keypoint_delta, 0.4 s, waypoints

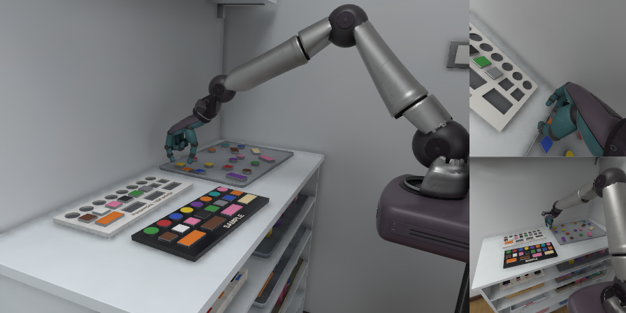R -142 302 1037, 0 100 0, -97 0 24, 23, tips 15 21 124, 15 73 125, 7 44 74, -10 40 66, -22 39 60. Base. Camera 362, 1 27 96, 100 -5 0

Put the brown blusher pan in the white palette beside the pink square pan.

R575499650501500508499500492t500500500i500500500m500500500r500500500l500500500 B500500500
